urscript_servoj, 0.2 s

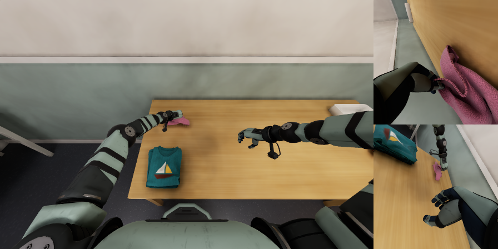R joints 152 36 -15 124 -13 -9 -76, 421 -279 214, -2 -2 -100, 71 71 -3, 34, tips 12 16 104, 18 63 105, 3 62 105, -11 63 102. L joints 80 6 36 39 -12 -4 -116, 728 67 78, 73 13 -68, -18 98 -1, 0, tips 14 -34 106, 17 -45 106, 6 -44 107, -10 -38 102. Torso joints 812. Base. Head 0 52. Camera 131 -1 738, 61 0 -79, 0 -100 0
servoj([2.6602, 0.6198, -0.2692, 2.1699, -0.2268, -0.1522, -1.3278]) # right
rq_move(147) # right
set_thumb([0.012, 0.016, 0.104]) # right
set_index([0.018, 0.063, 0.105]) # right
set_middle([0.003, 0.062, 0.105]) # right
set_ring([-0.011, 0.063, 0.102]) # right
servoj([1.3975, 0.0977, 0.6300, 0.6750, -0.2177, -0.0644, -2.0186]) # left
rq_move(255) # left
set_thumb([0.014, -0.034, 0.106]) # left
set_index([0.017, -0.045, 0.106]) # left
set_middle([0.006, -0.044, 0.107]) # left
set_ring([-0.010, -0.038, 0.102]) # left
set_torso([0.812])
set_base([0.000, 0.000, 0.0000])
set_head([0.0004, 0.9083])

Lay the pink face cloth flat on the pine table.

rq_move(146) # right
set_index([0.017, 0.063, 0.105]) # right
servoj([1.4646, 0.1324, 0.6430, 0.7906, -0.1931, -0.0156, -1.9835]) # left
set_thumb([0.016, -0.063, 0.093]) # left
set_index([0.016, -0.029, 0.100]) # left
set_middle([0.004, -0.033, 0.102]) # left
